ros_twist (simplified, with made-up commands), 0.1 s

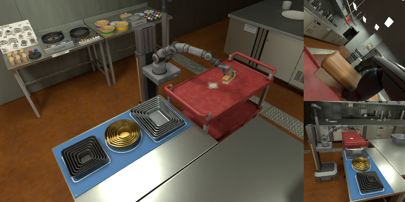R 729 177 1018, 45 11 -89, 86 21 46, 42, tips 12 13 105, 17 67 105, 3 68 105. Base. Camera 1538 -1062 1990, -63 41 -66, 57 82 -5

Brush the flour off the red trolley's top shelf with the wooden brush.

twist: {linear: {x: 0.000, y: 0.000, z: 0.000}, angular: {x: 0.00, y: 0.00, z: 0.00}}
gripper: {position: 0.027}
thumb: {thumb_x: 0.000, thumb_y: 0.000, thumb_z: 0.000}
index: {index_x: 0.000, index_y: 0.000, index_z: 0.000}
middle: {middle_x: 0.000, middle_y: 0.000, middle_z: 0.000}
cmd_vel: {linear: {x: -0.024, y: 0.152}, angular: {z: -0.01}}
